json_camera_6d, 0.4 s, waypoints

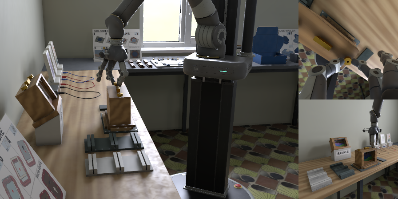R -159 -89 1708, -4 95 30, -72 -23 65, 18, tips 0 -23 176, 30 95 176, 0 18 178, -30 96 176. Base. Camera 596, 2 -96 -29
{"arm": {"position": [-0.159, -0.089, 1.708], "rotation": [-0.692, 0.193, -0.696, -0.721, -0.232, 0.652], "gripper": 0.018, "thumb": [0.000, -0.023, 0.176], "index": [0.030, 0.095, 0.176], "middle": [0.000, 0.018, 0.178], "ring": [-0.030, 0.096, 0.176]}, "base": [0.000, 0.000, 0.000]}

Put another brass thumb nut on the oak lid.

{"arm": {"position": [-0.157, -0.088, 1.709], "rotation": [-0.996, -0.040, 0.081, 0.089, -0.306, 0.948], "gripper": 0.004, "thumb": [0.000, -0.013, 0.172], "index": [0.030, 0.094, 0.176], "middle": [0.000, 0.001, 0.172], "ring": [-0.030, 0.096, 0.176]}, "base": [0.000, 0.000, 0.000]}
